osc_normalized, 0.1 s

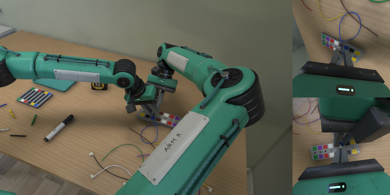R 606 -318 60, -49 10 -87, 19 98 0, 4. L 575 -309 63, 15 -48 -86, 17 87 -45, 18. Camera 76 -337 585, 73 8 -67, 16 -99 5

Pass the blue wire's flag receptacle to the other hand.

[0.000, 0.000, 0.000, 0.000, 0.000, 0.000, 0.99, 0.001, -0.004, -0.004, 0.000, 0.000, 0.000, 0.66]
